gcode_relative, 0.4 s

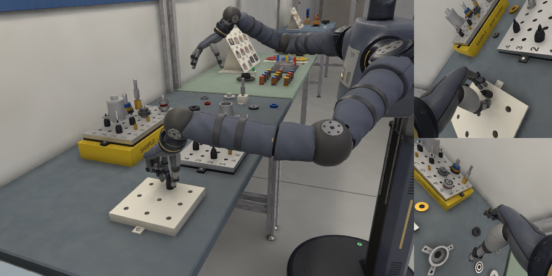R 611 -300 221, 0 0 -100, 100 0 0, 96, tips 15 -12 123, 21 106 124, 4 106 125, -13 107 122, -28 104 102. L 643 344 49, 0 0 -100, -70 71 0, 31, tips 15 -24 124, 24 -69 126, 7 -70 126, -10 -40 66, -22 -39 60. Base. Camera 425 1098 504, 13 -91 -40, -99 -12 -4

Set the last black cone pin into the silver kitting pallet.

T2 G91 G1 X0.4 Y-0.2 Z-11.1 A0.0 B0.0 C0.0 S24.4
T2 M100 (thumb) 0.1 -0.6 -0.4
T2 M100 (index) -0.5 -0.3 -0.5
T2 M100 (middle) 0.0 -0.5 0.0
T2 M100 (ring) -1.0 0.1 0.2
T2 M100 (little) 0.0 -0.1 1.0
